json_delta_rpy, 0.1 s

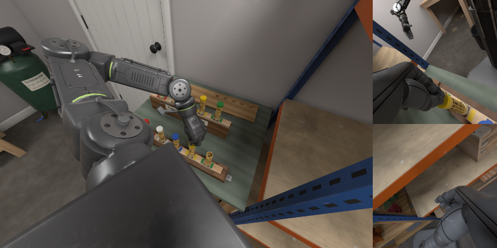R 263 -330 105, -14 87 -48, 76 -21 -62, 81, tips 13 -10 103, 18 89 104, 3 90 105, -11 90 102, -24 88 86. L 268 256 140, 0 0 -100, 5 100 0, 0, tips 12 -35 104, 19 -40 105, 5 -42 105, -8 -34 54, -18 -33 49. Base. Head 53 53. Camera 95 60 596, 36 49 -80, 80 -60 0

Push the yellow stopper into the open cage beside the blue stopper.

{"right": {"position": {"x": -0.3, "y": -0.2, "z": 0.0}}, "left": {"position": {"x": 0.0, "y": 0.8, "z": -3.8}, "thumb": {"thumb_x": 0.6, "thumb_y": -4.0, "thumb_z": -1.1}, "index": {"index_x": -0.4, "index_y": 2.1, "index_z": -0.5}, "middle": {"middle_x": 0.1, "middle_y": 1.9, "middle_z": -0.5}, "little": {"little_x": 0.8, "little_y": 0.0, "little_z": -1.3}}}
